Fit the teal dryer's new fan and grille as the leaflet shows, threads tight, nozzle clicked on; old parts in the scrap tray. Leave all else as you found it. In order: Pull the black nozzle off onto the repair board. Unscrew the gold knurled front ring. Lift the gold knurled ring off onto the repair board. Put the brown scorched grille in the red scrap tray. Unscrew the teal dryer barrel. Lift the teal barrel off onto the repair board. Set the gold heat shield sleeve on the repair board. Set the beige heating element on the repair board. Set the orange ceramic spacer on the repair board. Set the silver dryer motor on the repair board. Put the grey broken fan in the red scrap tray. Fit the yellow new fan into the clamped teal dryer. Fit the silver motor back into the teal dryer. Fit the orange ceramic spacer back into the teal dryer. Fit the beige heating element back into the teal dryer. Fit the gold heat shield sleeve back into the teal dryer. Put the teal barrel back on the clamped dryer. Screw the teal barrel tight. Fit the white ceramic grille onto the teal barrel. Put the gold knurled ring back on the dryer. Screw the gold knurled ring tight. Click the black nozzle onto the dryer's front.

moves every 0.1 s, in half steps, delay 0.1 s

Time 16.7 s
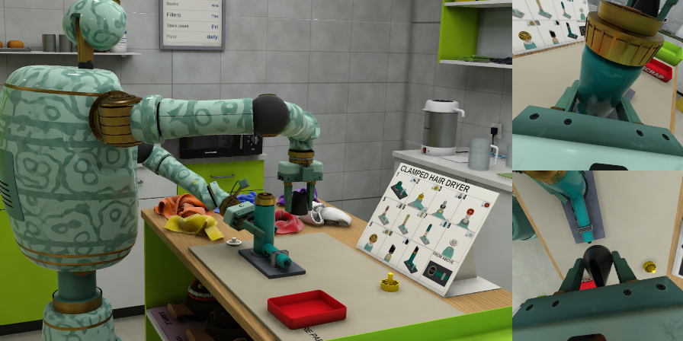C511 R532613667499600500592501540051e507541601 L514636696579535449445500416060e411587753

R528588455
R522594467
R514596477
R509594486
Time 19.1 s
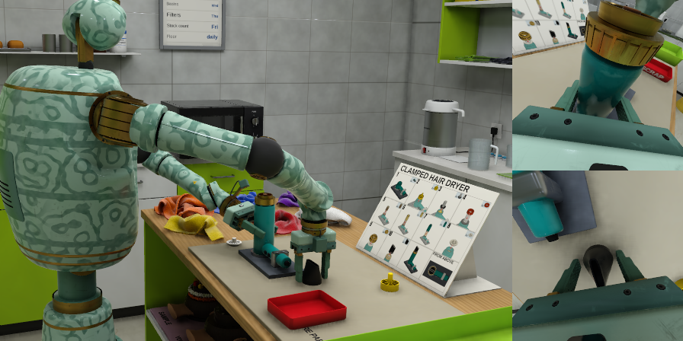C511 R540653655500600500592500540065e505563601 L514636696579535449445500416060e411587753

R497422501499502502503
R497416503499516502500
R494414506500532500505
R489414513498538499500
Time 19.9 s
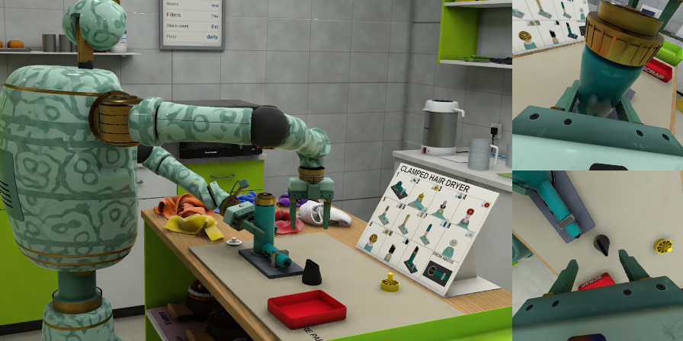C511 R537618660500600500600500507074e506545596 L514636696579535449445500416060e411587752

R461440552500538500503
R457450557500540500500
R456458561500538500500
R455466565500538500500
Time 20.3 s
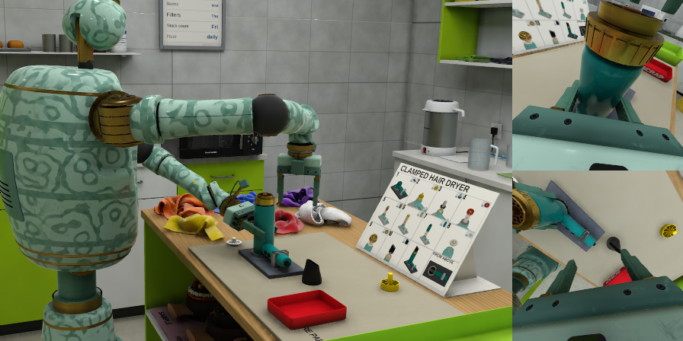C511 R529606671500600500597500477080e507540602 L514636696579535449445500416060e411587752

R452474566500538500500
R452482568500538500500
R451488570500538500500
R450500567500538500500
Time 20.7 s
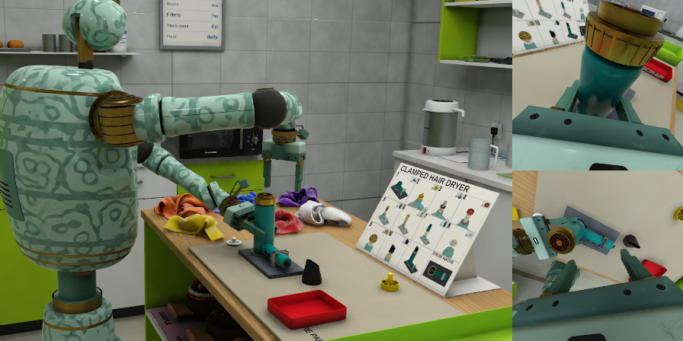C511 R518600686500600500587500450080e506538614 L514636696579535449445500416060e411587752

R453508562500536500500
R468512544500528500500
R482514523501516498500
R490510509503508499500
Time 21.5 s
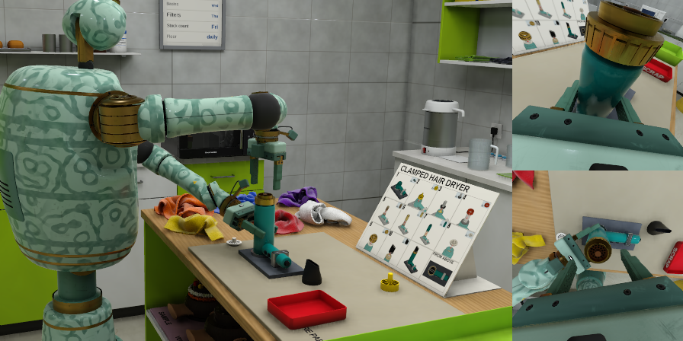C511 R508603700499600500568501427080e503541627 L514636696579535449445500416060e411587752

hold
R498524499
R498548499501500498500
R498550499
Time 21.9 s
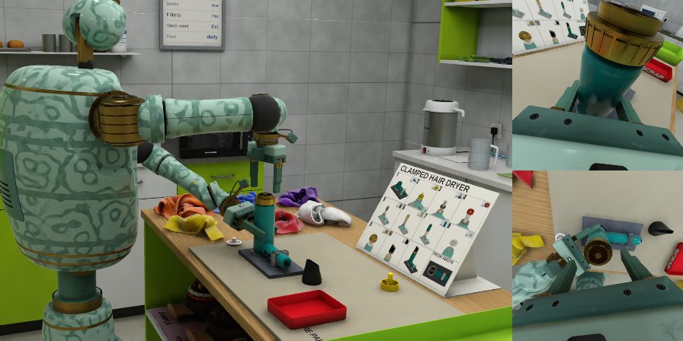C511 R508606700499600500568501427080e503542627 L514636696579535449445500416060e411587752

R498536499499506497500
R500518500499542497500
R498506499501580498500
R498500499501598498500
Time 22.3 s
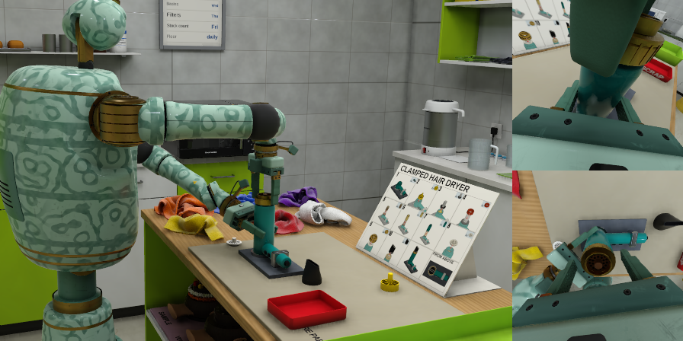C511 R508613700500600500551499414080e503547628 L514636696579535449445500416060e411587752

R498498499500596500500e499522496
R498498499500560500500
R498498499500520500500
R498498499
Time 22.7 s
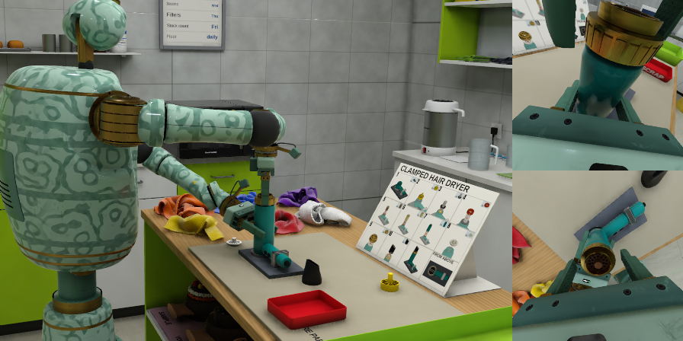C511 R508613700500600500499500400080e503551628 L514636696579535449445500416060e411587753

R498500499501500498461
hold
hold
hold
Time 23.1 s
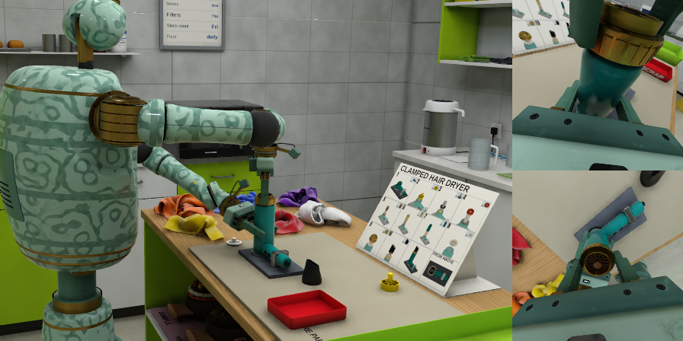C511 R508613700501600500498500400057e503551627 L514636696579535449445500416060e411587753

hold
hold
R499498502500456500500
R499498502499412502500
R499498502499396502500
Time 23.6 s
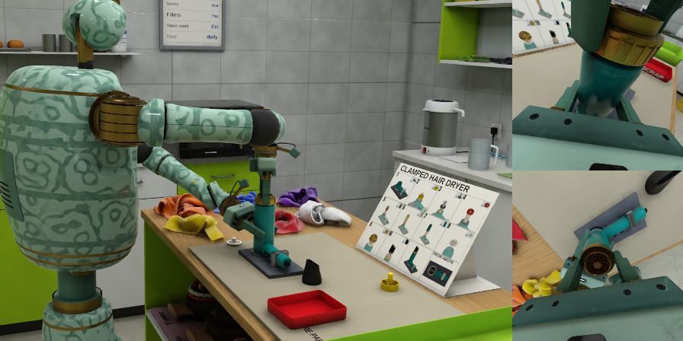C511 R508613700500600500520500402057e503551628 L514636696579535449446500416060e411587753

R499498502500396500500
R499498502500394500500
R499498502500396500500
R499496502500396500500
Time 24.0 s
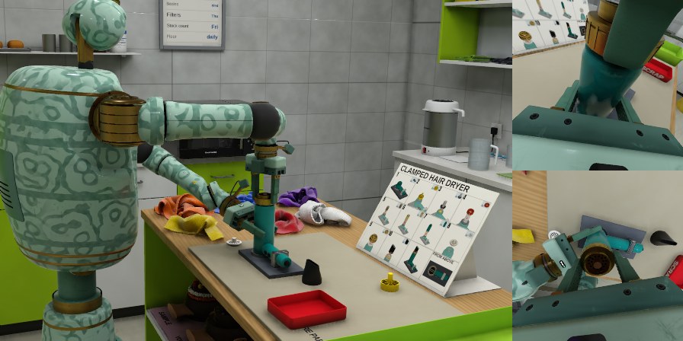C511 R508613700501600500583499444057e503547628 L514636696579535449445500416060e411587753

R499496504499396502500
R499496504499396502500
R497496503501394503500
R497496503501394503500
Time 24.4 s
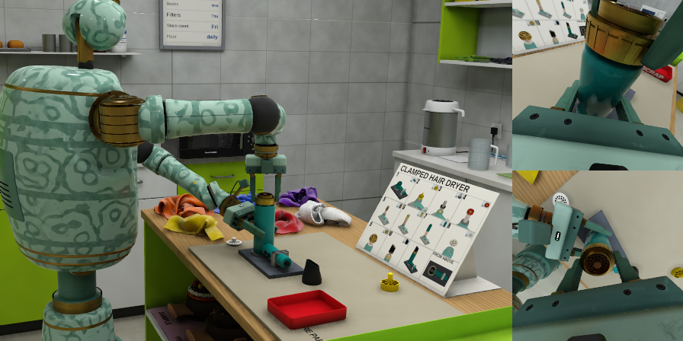C511 R508613700501600500598499517057e503543629 L514636696579535449445500416060e411587753

R497496503501396503500
R497496503501396504500
R495496502499394504500
R495496502499394504500
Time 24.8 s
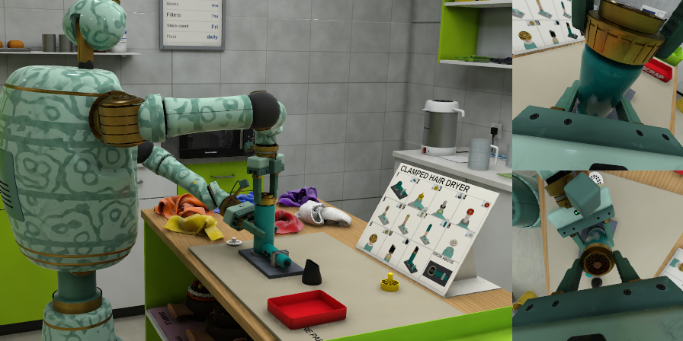C511 R509613700501600501558499581057e503541629 L514636696579535449445500416060e411587753

R495496502499396504500
R496496501497396501500
R496496501497394501500
R496496501497394501500
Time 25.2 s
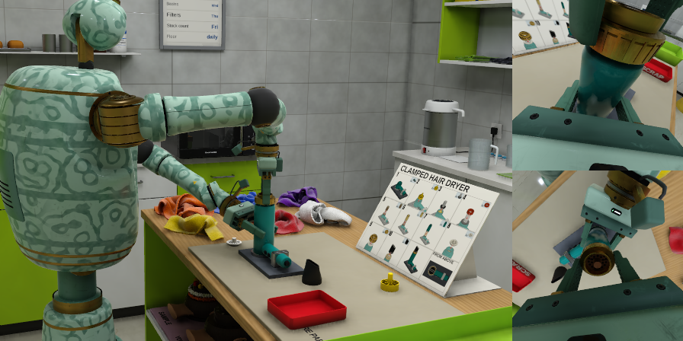C511 R509613700500600501485499599056e503539629 L514636696579535449445500416060e411587753

R496496501497402501500
R496496499497438501500
hold
R496496499498496499500
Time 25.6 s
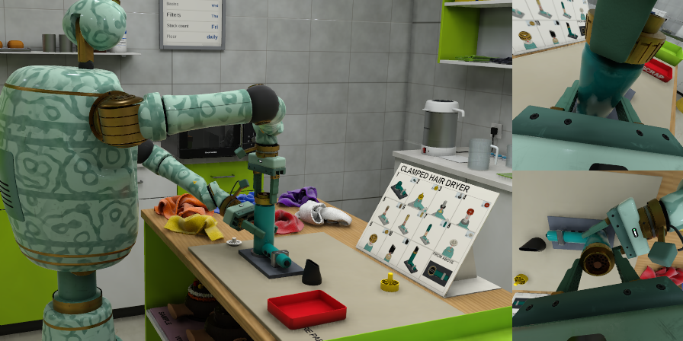C511 R508613700499600501434499575056e502537630 L514636696579535449445500416060e411587753

hold
R496496499498500499512 L498498499498500499526
R496496499498504499500
R496496499498514499500 L495500502
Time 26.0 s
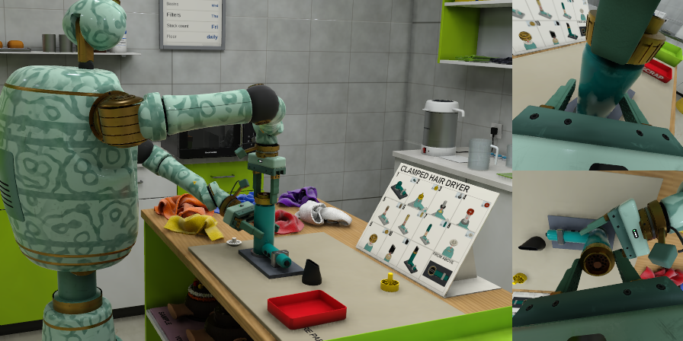C511 R508613700499600501434499575069e502537630 L514636696579534449446499416086e410588753

R498498499498548499500 L475500517
R500500500498584499500 L451500532
R497500501501602498500 L435498541
R498500499501606498500e504518493 L428496545500498500500
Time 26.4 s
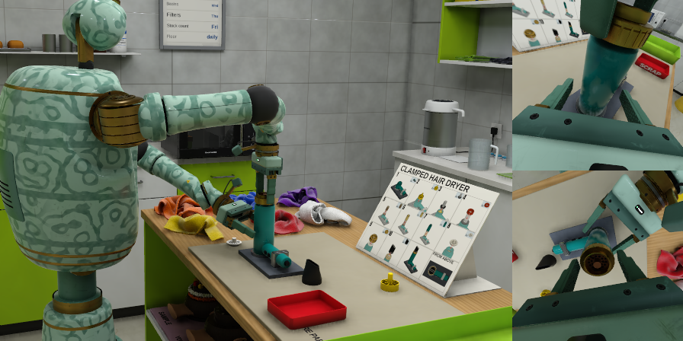C511 R508613700499600500473500596068e502538630 L507636701579534449446500416086e405588757

R499500497500604500500 L435486543501490511500
R501500498500604500500 L444476540499480523500
R500498500501604498500 L452470536495476526500
R498500499501606498500 L449470538495474528500e471448541
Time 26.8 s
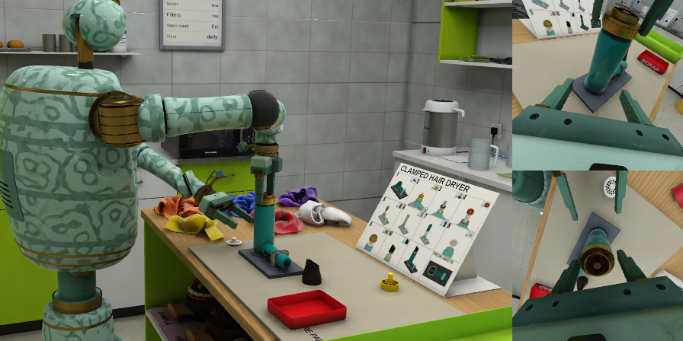C511 R508613700500600500549500587068e503541629 L493632710580542457455494411086e393585768

R498498499501604498500 L449468538497474528500e477444537
R500498500500604500500 L451468538497474528500
R500500500500604500500 L449468538496474530500
R500500500501604498500 L449468538496474530500
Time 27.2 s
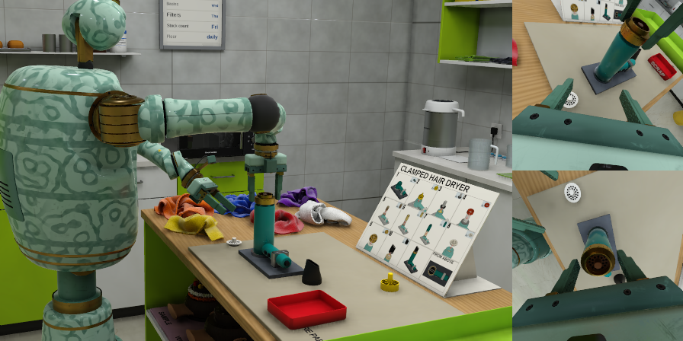C511 R508613700500600500596500527068e503543628 L482626718577557471476483404086e386574776

R501498498501604498500 L451468538497476528500
R499498497500604500500 L450466540499476529500
R498500499500604500500 L450466540499474529500
R500500500499606497500 L449466540496474530500
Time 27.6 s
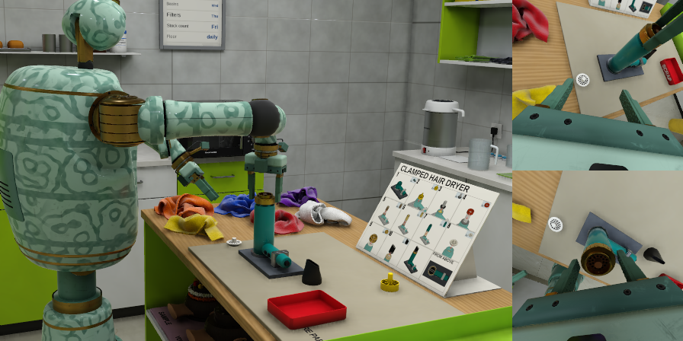C511 R508612700500600500587500451068e503545628 L472618727568572483498478402086e380564781

R500500500499604497500 L449466538497474528500
R498500499501604498500 L449464538497474528500e484444509
R498498499501604498500 L451464538497474528500
R499498497500604500500 L450462540496474530500
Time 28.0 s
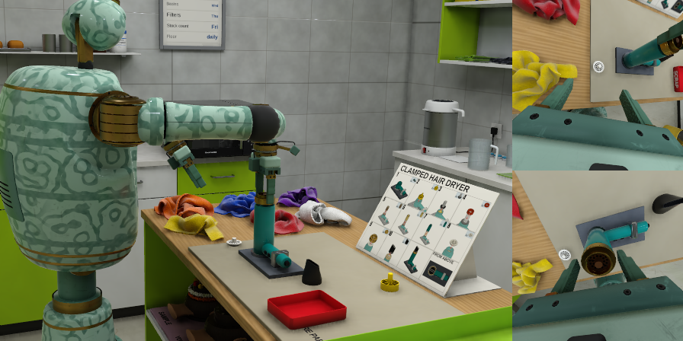C511 R508613700501600500527500404068e503548628 L460611735554584492522477405086e375553783

R498500499500604500500 L449464538496474530500
R500500500501604498500 L449464538498474531500
R500500500501604498500 L449462538499474529500
R500498500501606498500e498524499 L449460540497472528500
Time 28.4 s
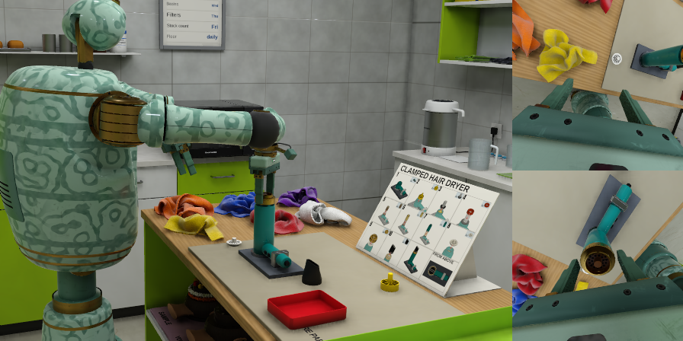C511 R508613700500600500452500412068e503552628 L449603744536593499544482412086e371543784

R498500499500604500500 L449462538496474530500
R498500499500604500500 L449462538496474530500
R500498500501602498500 L449462538497474528500
R498498499501596498473 L450464536497474528500
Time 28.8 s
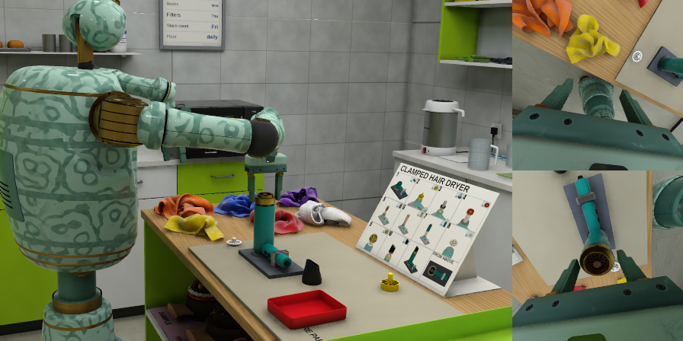C511 R508613700500600500404500473068e503557627 L438595752516599501563491423086e366536784

R498500499500556500500 L461472529499480523500
R498500499500512500500 L471482522499486516500
R496500499500478500500 L483492511501492511500
R496500499499458502500 L494498504501496504500
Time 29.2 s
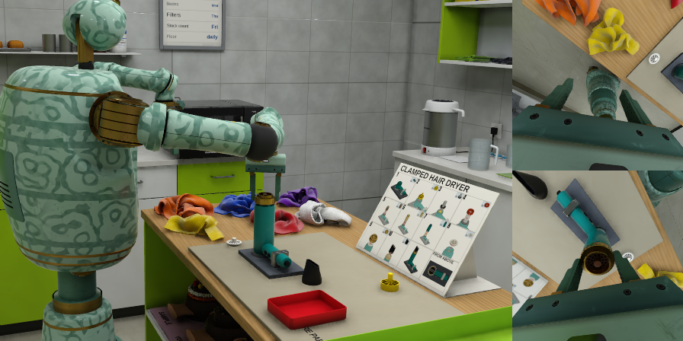C511 R508612700500600500400500504056e502559627 L430590758501600500573499432086e362532783

R496500499499428502500
R496500499499400502500
R498500499499388502500
R499500497497388501500
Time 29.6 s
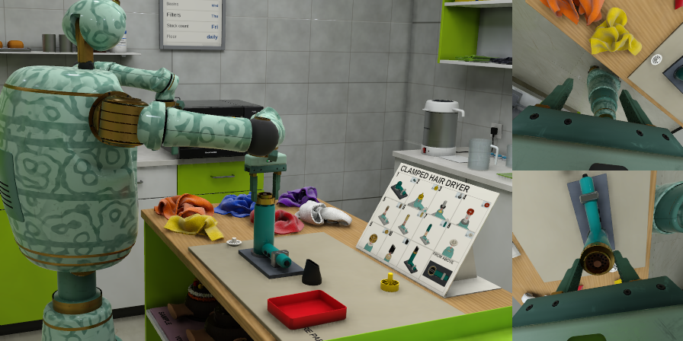C511 R508612700500600500415500447056e503556627 L430590758500600500574500433086e362531783

R499500497497392501500
R500500500497390501500
R500500500497388501500
R500500500497388501500
